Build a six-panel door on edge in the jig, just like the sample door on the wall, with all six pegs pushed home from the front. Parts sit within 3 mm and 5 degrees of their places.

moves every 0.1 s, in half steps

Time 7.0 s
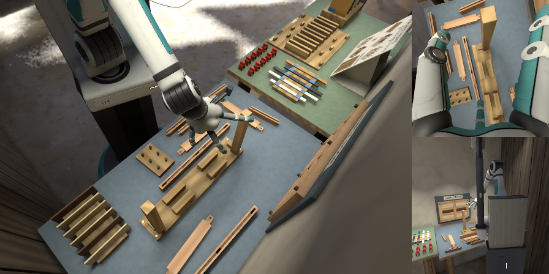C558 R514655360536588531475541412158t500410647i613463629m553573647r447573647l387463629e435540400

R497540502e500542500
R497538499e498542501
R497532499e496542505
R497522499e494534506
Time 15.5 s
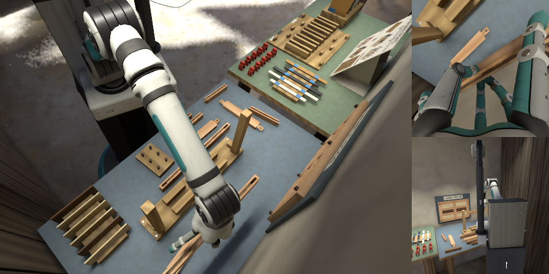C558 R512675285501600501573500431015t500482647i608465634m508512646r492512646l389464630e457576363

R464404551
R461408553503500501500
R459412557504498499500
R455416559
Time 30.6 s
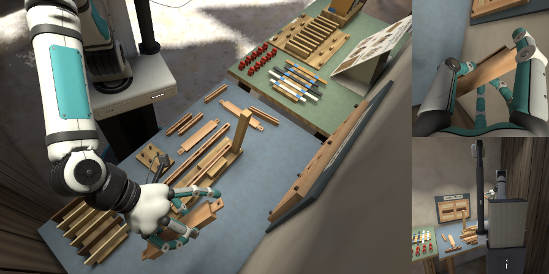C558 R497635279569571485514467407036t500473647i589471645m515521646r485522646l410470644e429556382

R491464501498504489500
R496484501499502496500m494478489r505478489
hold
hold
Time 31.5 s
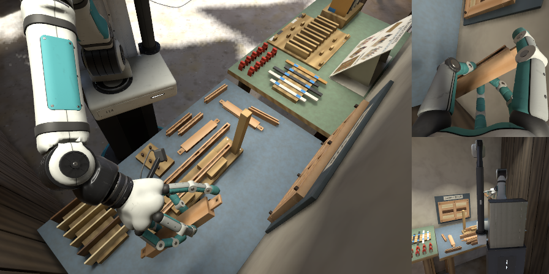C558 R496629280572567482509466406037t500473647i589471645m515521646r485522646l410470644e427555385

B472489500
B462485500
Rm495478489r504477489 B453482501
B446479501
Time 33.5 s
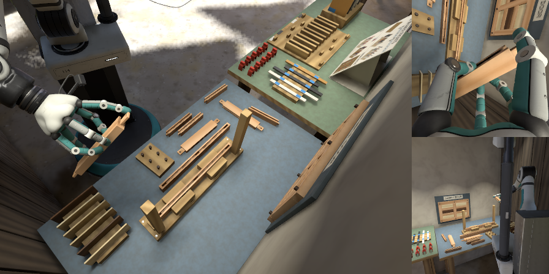C558 R443629328572567482509466407037t500473647i589471645m515521646r485521646l410470644e374555433

Rm497478490r502477489
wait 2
R509502503501500494500
R524508508506498487500
R547518509510498476500
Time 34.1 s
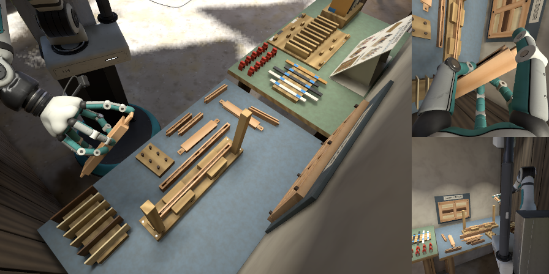C558 R447630329577562485508468406037t500473647i589471645m515521646r485521646l410470644e375555432

R567524510514500464500
R581530506515506451500
R584534496515512444500
R573542483514522442500
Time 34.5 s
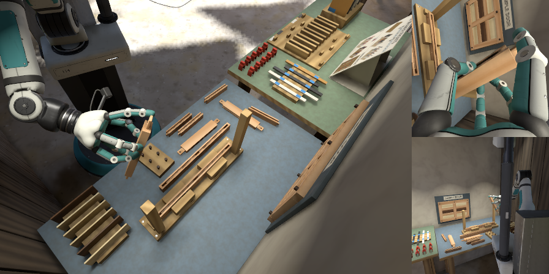C558 R465636329593534485492478403037t500473647i589471645m515521646r485521646l410470644e379560422

R555548468514530445500
R532560457511540452500
R509572448509548460500m498478490r501477489
R487582448507552471500
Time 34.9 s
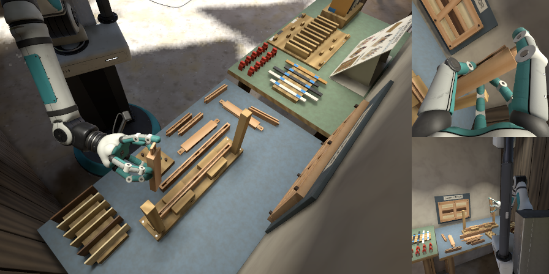C558 R470649318591505459459494409037t500473647i589471645m515521646r485521646l410470644e387570410

R472588451505552479500
R470584460505546489500
R477576465504536495500
R491558472503522498500
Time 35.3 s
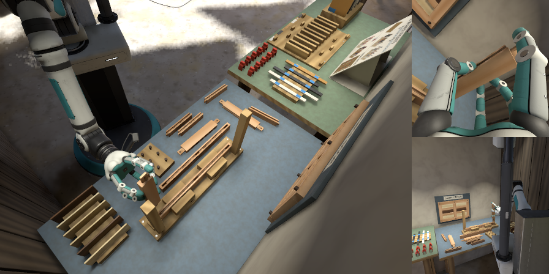C558 R466665310577501436436500423037t500473647i589471645m515521646r485521646l410470644e394580402

R502542477502512499500
R507524486500506500500
R507512493
R502502496
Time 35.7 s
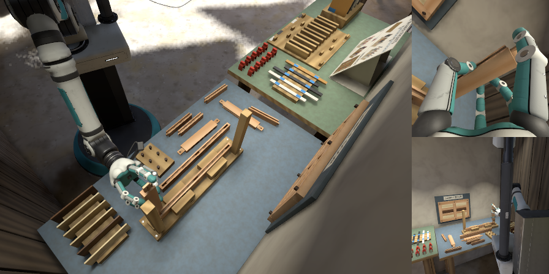C558 R467671306573501432432500427037t500473647i589471645m515521646r485521646l410470644e397585399

hold
R498498501
hold
hold
Rm499477490r500476489
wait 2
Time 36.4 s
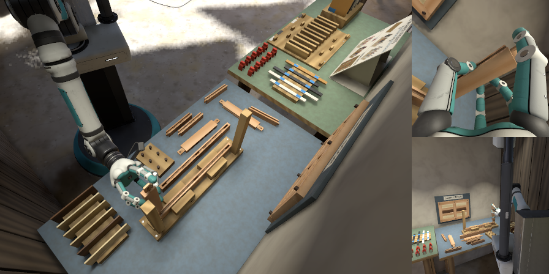C558 R467672306573501432432500427037t500473647i589471645m516521646r485521646l410470644e397585399

R501502497501502497500
R506506494501504497500
R504510495502504499500
R499510498
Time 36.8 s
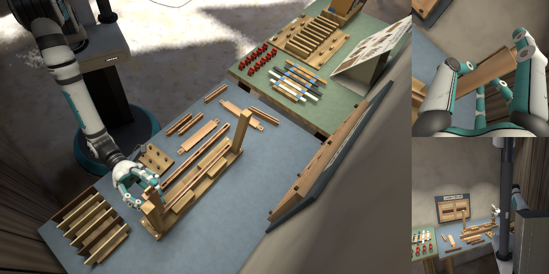C558 R468673305572501430430502428037t500473647i589471645m516521646r485521646l410470644e399587398

R498510501
R497508499
R493504497
R491502494
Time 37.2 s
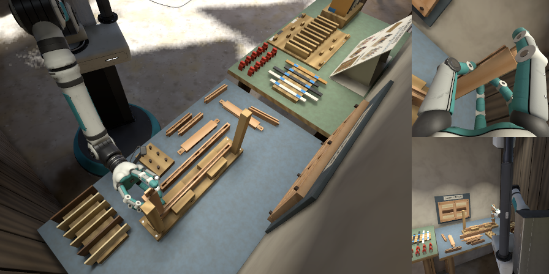C558 R468676304572501430430502428037t500473647i589471645m516521646r485521646l410470644e399589397

R492502496
R497506499
R499508503
R501506504
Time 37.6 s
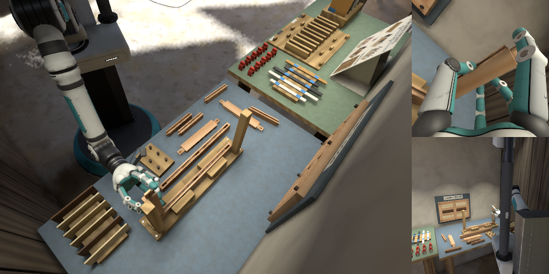C558 R468677304572501430430502428037t500473647i589471645m516521646r484521646l410470644e399590396

R498502504
hold
hold
Rt500529483m500478491r499476490
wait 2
R498502501
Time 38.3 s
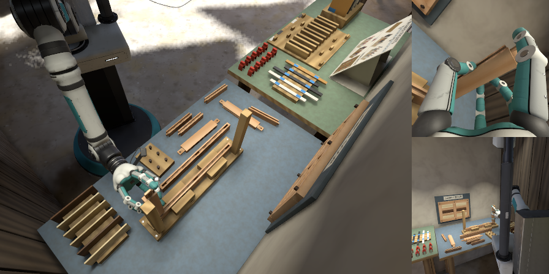C558 R468678304572501430430502428037t500473647i589471645m516521646r484521646l410470644e399590396

R498506501
R498510501
R497512499
R497510499
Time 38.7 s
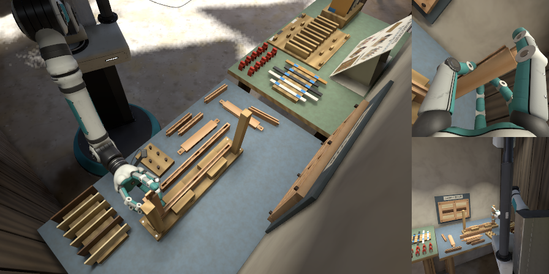C558 R468680304572501430430502428037t500473647i589471645m516521646r484521646l410470644e400592395

R498508501
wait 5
Rt500515493m497490496r501488496
R496498501t500499500m500499500r500499500l500499500
Rm501500500r499500500l499500500
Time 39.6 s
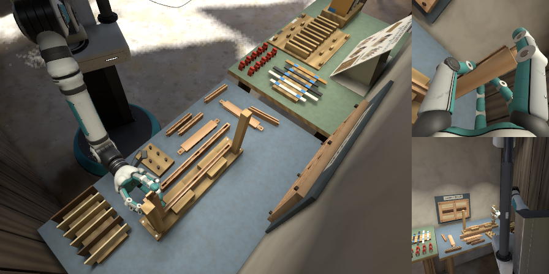C558 R468681304572501430430502428038t500472647i589471645m516522647r485522647l410470644e400593395

Rm501500500r499500500l500501500
R493498507t500501500m501501500r498501500l500501500
R483496514t500500499m501501500
R471496524t500496499i502499499m504504499r496503499l499500499
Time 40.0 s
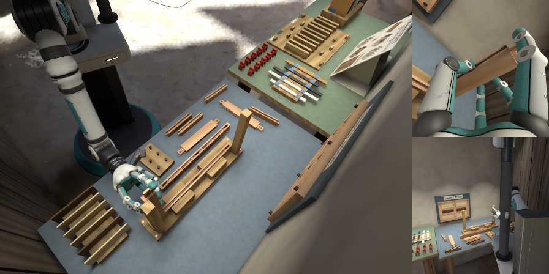C558 R466681306572501430430502428043t500469647i589471645m517523647r483524647l410470644e399592395

R464496536498498501500t500492499i512496494m506508499r494507499l489497494
R473492549496490505500t500489499i516495491m506509500r493509500l484495490
R492490560494480509500t500489500i515495490m506509500r493510500l486496491
R518488570488468515500i511497492m505507500l490497493
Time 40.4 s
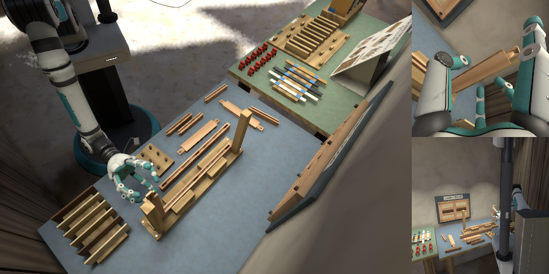C558 R462680317578503438438496422067t500457646i605466636m524533646r476533646l396466636e396587397

R537488576483458518500i509497492l493498495
R546490583480452523500l495499496
R546494590478448524500i503499497l495499496
R538498593476446526500
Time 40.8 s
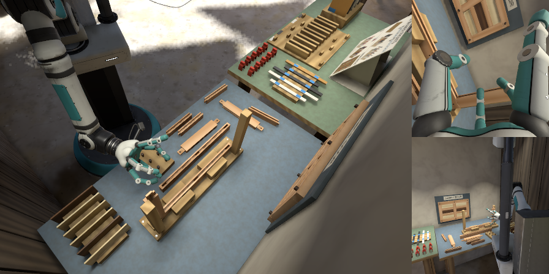C558 R472679336594511467470475408073t500455647i609465633m526536646r474536646l389464631e395583400

R528502592475444527500
R515506591473444525500
R505510590473446525500i504499496
R493514587472446526500
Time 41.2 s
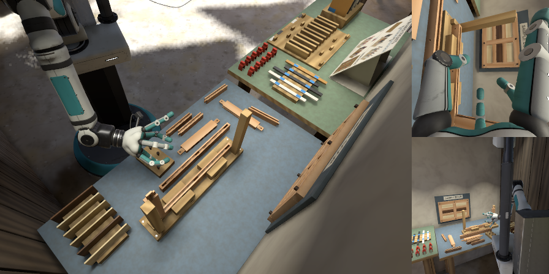C558 R476682356597526500512456411073t500455647i611464631m526536646r474536646l387464629e394579403

R486516584471446524500
R484520580470446523500
R488526583470446523500
R498530583468446521500
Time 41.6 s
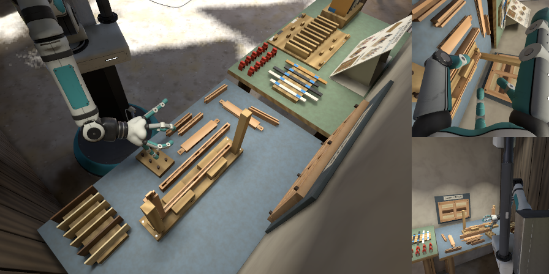C558 R473687374585545528551444435073t500455647i611465631m526536646r474536646l387464629e394575407

R506534585467446519500
R512534586466446518500
R514532585467448515500
R512530579467448512500
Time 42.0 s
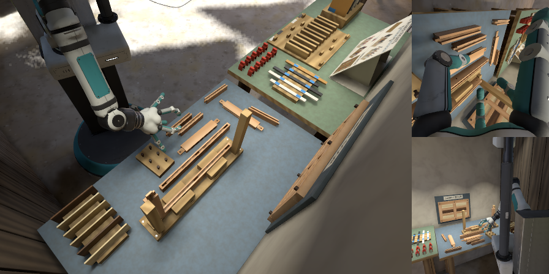C558 R475695393565563544576440474073t500455647i611465631m526536646r474536646l387464629e400573413

R507530572466446511500
R505528564465446509500
R504526560466446506500
R503522555467446505500
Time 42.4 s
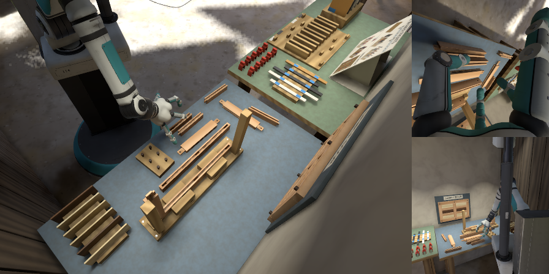C558 R476702406542578547580444521073t500455647i611465631m526536646r474536646l387464629e407572420

R505518550466446503500
R506516544467446501500
R506514542468446500500
R508512538468446500500
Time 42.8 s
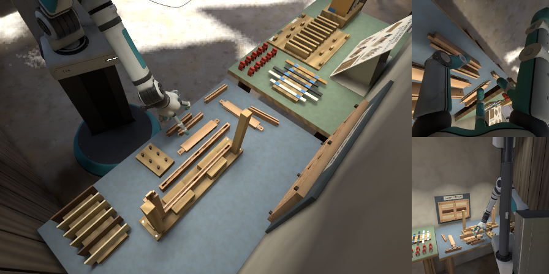C558 R477706414525587541566453558073t500455647i611465631m526536646r474536646l387464629e412571427

R512510535469446497500
R515506533471444496500
R518504534469444494500
R522500533469444494500
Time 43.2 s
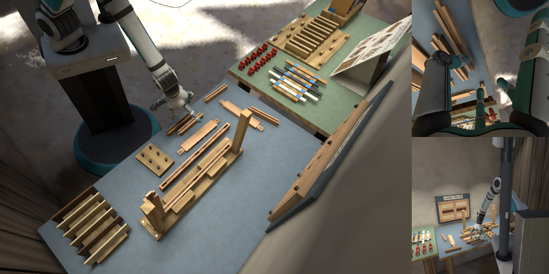C558 R481709422512596526529471591073t500455647i611465631m526536646r474536646l387464629e416570435

R522498533471446493500
R524496529476450492500
R522496526480458492500
R516496520486470493500
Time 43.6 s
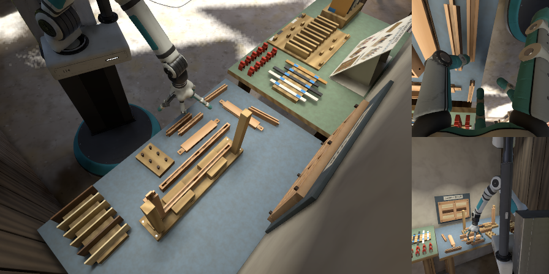C558 R486708427510598514498486599073t500455647i611465631m526536646r474536646l387464629e418569443

R509496513491482497500
R503496505494492499500
hold
R497498502
hold
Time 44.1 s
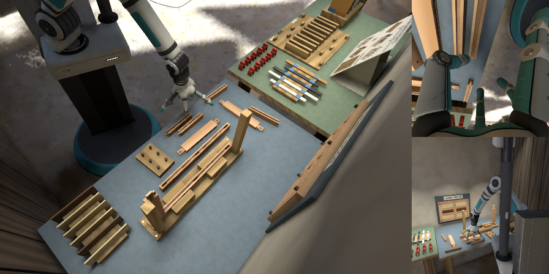C558 R488708428511599511489490599073t500455647i611465631m526536646r474536646l387464629e419568444

hold
hold
R503498491500494500500
R512498478497486499500
R522500461496476501500
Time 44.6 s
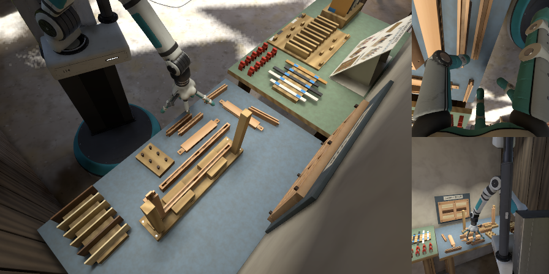C558 R489708426510599510484491598073t500455647i611465631m526536646r474536646l387464629e419569443

R530502444493468500500
R535504426491460501500
R537504415491454501500
R532502408489452502500
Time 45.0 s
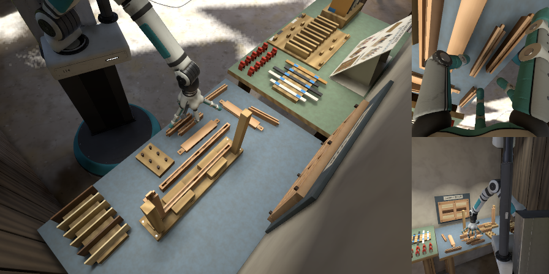C558 R495709414507599508462495592073t500455647i611465631m526536646r474536646l387464629e425576437

R527502407488454503500
R521502416489460505500
R514502428492466506500
R507500450495476503500
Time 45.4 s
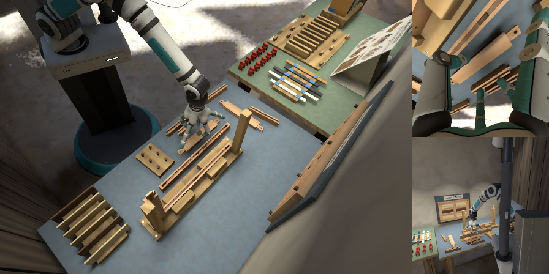C558 R501710395502600503434499575073t500455647i611465631m526536646r474536646l387464629e429585430

R502498467496484501500
R499498484
hold
hold
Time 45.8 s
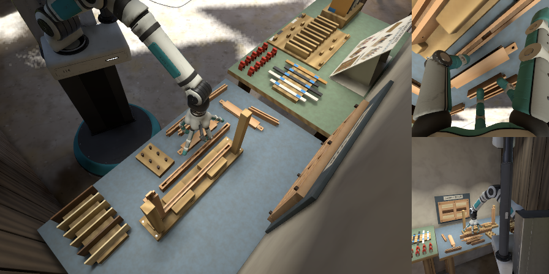C558 R502710388501600500427500568073t500455647i611465631m526536646r474536646l387464629e430586428

hold
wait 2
R490512507t500502500i502499498m499499500r501499500
R485530513498500501500t500505500m497496500r503496500
R481544515t500508500m495493500r505494500
